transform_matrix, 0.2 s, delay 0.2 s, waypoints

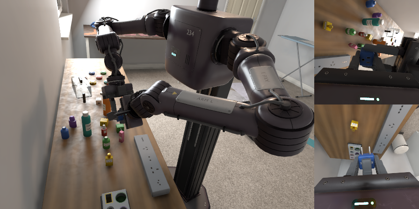R 379 -4 1025, 5 52 -85, -100 0 -6, 37. L 379 -1 1023, 4 -73 -68, -4 -68 73, 31. Base. Camera 635 584 1480, -49 -70 -52, -85 52 11
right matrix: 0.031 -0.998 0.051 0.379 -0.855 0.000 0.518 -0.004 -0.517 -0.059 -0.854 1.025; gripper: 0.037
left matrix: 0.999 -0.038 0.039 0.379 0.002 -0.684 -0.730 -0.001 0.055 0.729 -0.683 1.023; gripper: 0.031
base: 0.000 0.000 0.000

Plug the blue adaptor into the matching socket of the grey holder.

right matrix: 0.028 -0.998 0.049 0.380 -0.857 0.001 0.515 -0.005 -0.515 -0.056 -0.856 1.026; gripper: 0.058
left matrix: 0.999 -0.034 0.032 0.379 0.000 -0.679 -0.735 -0.001 0.047 0.734 -0.678 1.023; gripper: 0.000
